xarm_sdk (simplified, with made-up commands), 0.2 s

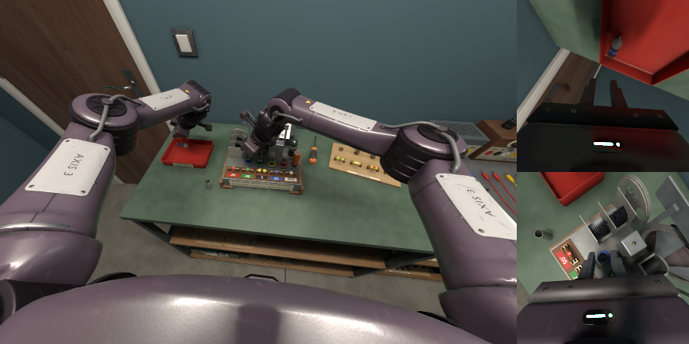R 593 102 110, 23 41 -88, 87 -49 0, 28. L 688 436 105, 24 69 -68, -94 0 -34, 26. Base. Camera 132 10 609, 60 6 -80, 11 -99 0
right.set_servo_cartesian([593.3, 102.3, 109.9, 179.9, -28.1, 60.9])
right.set_gripper_position(217)
left.set_servo_cartesian([688.1, 435.9, 105.0, -153.6, 40.6, -72.1])
left.set_gripper_position(202)
base.move(0.0, 0.0, 0.0)

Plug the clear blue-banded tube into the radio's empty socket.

right.set_servo_cartesian([593.3, 102.3, 110.0, 180.0, -28.0, 60.8])
right.set_gripper_position(239)
left.set_servo_cartesian([688.1, 435.9, 104.7, -153.6, 40.6, -72.1])
